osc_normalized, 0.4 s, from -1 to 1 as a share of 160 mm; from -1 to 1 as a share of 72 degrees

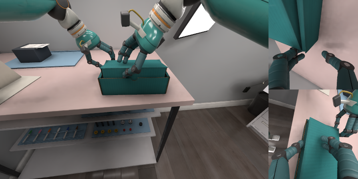R 505 31 903, 17 58 -79, 92 19 34, 46, tips 0 -33 145, 12 27 146, -12 32 146. L 645 130 852, 26 -41 -87, -2 90 -43, 46, tips 0 32 145, 12 -31 147, -12 -31 146. Base. Head 0 38. Camera 194 0 1048, 79 0 -62, 0 -100 0

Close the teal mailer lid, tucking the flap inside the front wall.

[0.002, -0.003, -0.044, -0.007, 0.187, -0.008, 0.21, 0.000, -0.012, -0.001, 0.000, 0.013, 0.000, 0.000, 0.015, -0.001, 0.000, 0.000, 0.000, 0.000, 0.000, 0.000, 0.27, 0.000, 0.000, 0.000, 0.000, 0.000, 0.000, 0.000, 0.000, 0.000, 0.000, 0.000, 0.000, 0.000, 0.000]
